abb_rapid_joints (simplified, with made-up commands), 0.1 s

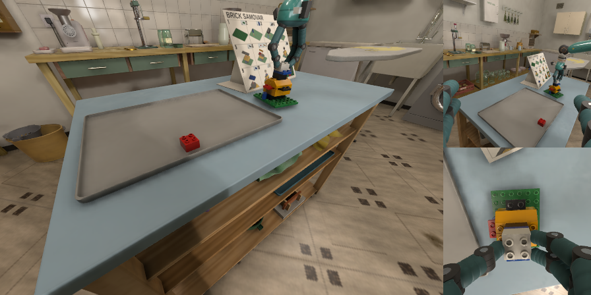R joints 59 111 -58 93 -71 72 -67, 392 -572 907, 0 0 -100, -39 -92 0, 26, tips 0 -22 145, 12 21 146, -12 21 146. L joints 21 52 31 141 -72 55 -104, 378 175 1135, 46 -89 -7, -89 -46 5, 126, tips 0 75 145, 12 -74 147, -12 -74 147. Torso joints 432. Base. Head -46 38. Camera 163 -62 980, 55 -57 -61, -72 -70 0
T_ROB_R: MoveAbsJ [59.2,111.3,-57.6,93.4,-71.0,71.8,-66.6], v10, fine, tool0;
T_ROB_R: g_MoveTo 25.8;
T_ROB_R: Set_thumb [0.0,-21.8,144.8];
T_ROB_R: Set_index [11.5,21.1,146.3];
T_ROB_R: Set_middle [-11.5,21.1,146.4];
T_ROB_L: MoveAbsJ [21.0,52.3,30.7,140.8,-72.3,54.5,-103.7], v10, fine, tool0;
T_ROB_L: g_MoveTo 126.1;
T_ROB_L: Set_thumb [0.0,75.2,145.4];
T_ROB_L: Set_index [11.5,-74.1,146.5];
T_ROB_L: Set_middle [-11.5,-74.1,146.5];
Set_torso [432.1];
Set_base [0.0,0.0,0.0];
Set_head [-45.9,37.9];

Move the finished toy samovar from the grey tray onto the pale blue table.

T_ROB_R: MoveAbsJ [58.9,111.0,-57.7,93.4,-71.3,71.3,-66.4], v40, fine, tool0;
T_ROB_R: g_MoveTo 11.2;
T_ROB_R: Set_thumb [0.0,-0.9,136.2];
T_ROB_R: Set_index [11.5,4.9,140.5];
T_ROB_R: Set_middle [-11.5,4.9,140.5];
